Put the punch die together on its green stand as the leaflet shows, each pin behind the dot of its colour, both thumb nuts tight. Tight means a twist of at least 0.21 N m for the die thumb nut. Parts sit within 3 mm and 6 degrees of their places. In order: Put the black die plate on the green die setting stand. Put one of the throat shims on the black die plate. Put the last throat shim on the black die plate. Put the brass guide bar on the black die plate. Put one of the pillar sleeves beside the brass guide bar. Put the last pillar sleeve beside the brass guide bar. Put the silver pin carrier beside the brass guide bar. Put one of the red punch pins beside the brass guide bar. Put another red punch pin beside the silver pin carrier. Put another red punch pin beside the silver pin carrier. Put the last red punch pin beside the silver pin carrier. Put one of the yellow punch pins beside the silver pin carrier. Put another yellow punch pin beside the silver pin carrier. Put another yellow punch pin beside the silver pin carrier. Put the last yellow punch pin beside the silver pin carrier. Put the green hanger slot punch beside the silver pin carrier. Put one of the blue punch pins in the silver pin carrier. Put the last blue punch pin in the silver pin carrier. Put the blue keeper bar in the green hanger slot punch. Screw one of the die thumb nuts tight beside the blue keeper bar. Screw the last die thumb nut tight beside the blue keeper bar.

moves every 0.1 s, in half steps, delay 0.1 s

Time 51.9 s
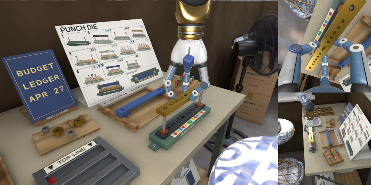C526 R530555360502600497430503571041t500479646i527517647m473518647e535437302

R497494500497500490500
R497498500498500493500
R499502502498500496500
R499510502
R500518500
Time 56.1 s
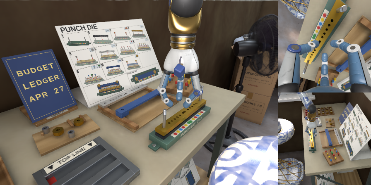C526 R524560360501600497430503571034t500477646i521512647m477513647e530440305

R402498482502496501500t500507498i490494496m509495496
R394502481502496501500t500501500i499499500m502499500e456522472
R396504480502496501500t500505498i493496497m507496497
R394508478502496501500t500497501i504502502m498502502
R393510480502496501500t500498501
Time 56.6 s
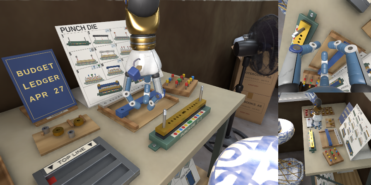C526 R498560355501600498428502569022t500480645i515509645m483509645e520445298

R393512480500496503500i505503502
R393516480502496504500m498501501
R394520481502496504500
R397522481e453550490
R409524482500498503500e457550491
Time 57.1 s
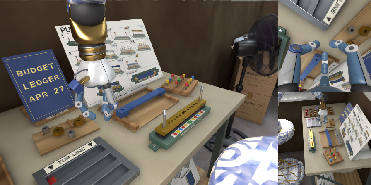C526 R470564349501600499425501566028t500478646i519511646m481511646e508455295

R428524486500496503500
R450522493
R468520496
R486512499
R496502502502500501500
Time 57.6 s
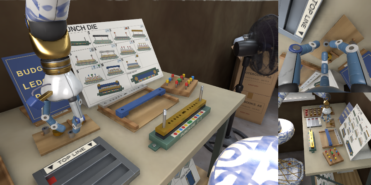C526 R452570345500600499424501565028t500478646i519511646m481511646e499466294

hold
hold
hold
hold
R500512500500490500500t500504500i496498500m504497500
R499524502500482500500
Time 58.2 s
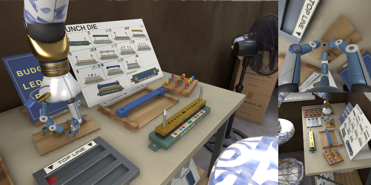C526 R451570345500600500424500565028t500478646i519511646m481511646e499466294

R500524503500486500500t500504500i496498500m504497500
R500516500t500504500i496498500m504498500
Rt500504500i496498500m504498500
Rt500504500i496497500m505498500
Rt500501500i499499500m501500500
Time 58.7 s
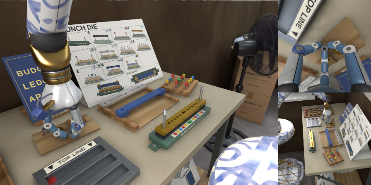C526 R451575346500600500418500557016t500484646i514508647m486508647e498468295

Rt500503498i495497497m505497497
Rt500507496i490494494m510494494
Rt500510495i487493492m513492492
R500492500i488494493m512493493
R503482500i489494494
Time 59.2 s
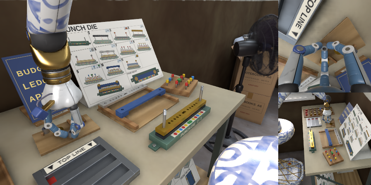C526 R451575345500600500418500557013t500485646i512507646m488507646e498468295

R513472500
R528464499
R550458497
R571456495
R582456494e548442483
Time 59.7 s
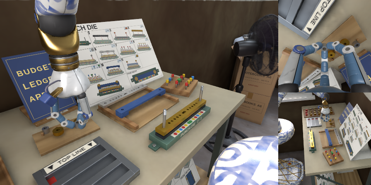C526 R459566345499600500418499557012t500485646i512507646m488507646e503461294

R588458496
R592460494
R594464495
R594466495
R594470495
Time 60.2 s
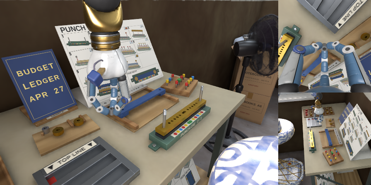C526 R483556344499600500418499558012t500486646i512507646m488507646e519445291

R596472494
R596476494
R584486495e556472495
R571494495e545480496
R551502498e527490500
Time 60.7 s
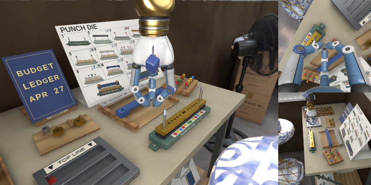C526 R507550343499600500418499558012t500486646i512507646m488507646e537434290

R533506499e513496502
R516506499e502498501
hold
hold
Ri490494495m511492494
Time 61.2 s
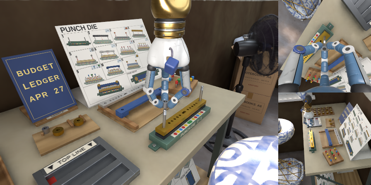C526 R513551343500600500418500558012t500486646i512507646m488507646e541432290

hold
R500504500
R500508500
R500508500
R502506501
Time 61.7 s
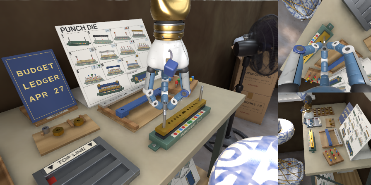C526 R513552343500600500418500558013t500485646i512507646m488506646e540433291

R502506501
R500508500
R500508500
R500510500
R500510500
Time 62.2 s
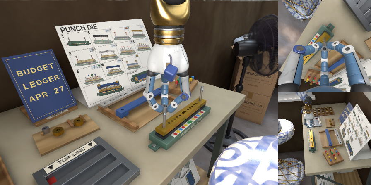C526 R513554343500600500418500558013t500485646i512507646m488506646e538433291

R500510500
R500512500
R500512500
R500508500
hold
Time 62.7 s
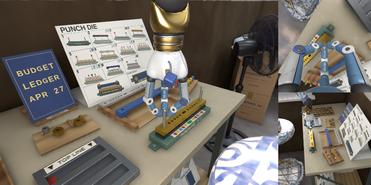C526 R513558343500600500418500558013t500485646i512507646m488506646e536435292

hold
R500502500
R500516500
R500532500
R500534500
R500528500
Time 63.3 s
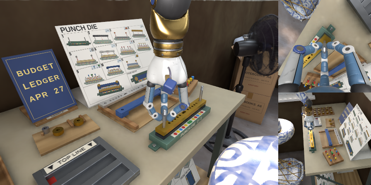C526 R513561343500600500418500558013t500485646i512507646m488506646e533436294

R500520500
R502512501
R500504500
hold
hold
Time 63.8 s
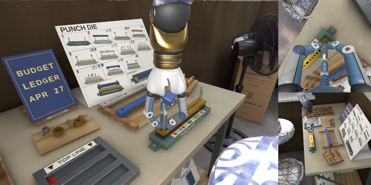C526 R513566343500600500418500558012t500485646i512507646m488506646e529438297

R500500500502500501500t500505498i495497497m506496497
Rt500499500i499500500m501500500
R500498500500500503500i501500500m499500500
R500496500t500498500i501501500m499501500
R502486501t500498500i502501500m498501500
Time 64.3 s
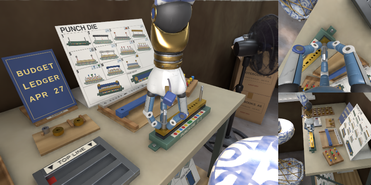C526 R513566343499600501418498558016t500483646i514507647m487507647e530438297

R500474500t500498500i502502500m498501500
R500454500t500495500i504503500m495503500
R497438500t500497500i504502500
R479432502501502498500t500497500i503502500e535482469
R456434505t500499500i502501500e515492474
